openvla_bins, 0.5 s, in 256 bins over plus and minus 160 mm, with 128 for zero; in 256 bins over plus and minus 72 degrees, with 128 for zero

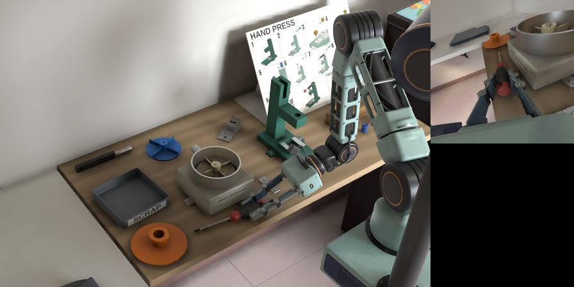R 100 167 1633, -83 56 -6, -44 -58 69, 32. Base. Camera 1949, 3 -78 -63

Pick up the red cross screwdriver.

128 110 116 124 134 121 2 128 128 128
